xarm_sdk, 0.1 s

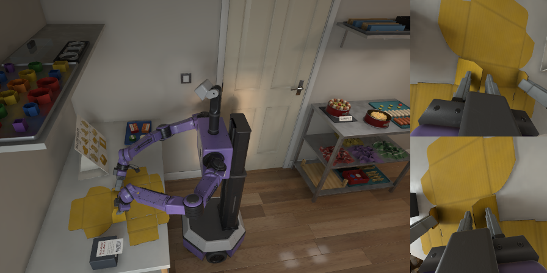R 631 142 839, 31 36 -88, 17 -93 -33, 33. L 602 305 841, 43 -23 -87, 17 -93 33, 34. Base. Camera 286 1229 2019, -12 -79 -60, -99 12 4
right.set_servo_cartesian([631.3, 141.9, 838.5, -159.6, -20.7, 2.8])
right.set_gripper_position(300)
left.set_servo_cartesian([602.0, 305.3, 841.2, 159.4, -20.9, 17.8])
left.set_gripper_position(310)
base.move(0.0, 0.0, 0.0)

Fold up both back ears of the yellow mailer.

right.set_servo_cartesian([627.1, 160.5, 815.5, -162.6, -21.0, 3.9])
right.set_gripper_position(299)
left.set_servo_cartesian([605.2, 286.9, 818.1, 162.1, -20.9, 16.9])
left.set_gripper_position(308)
base.move(0.1, 0.0, 0.0)
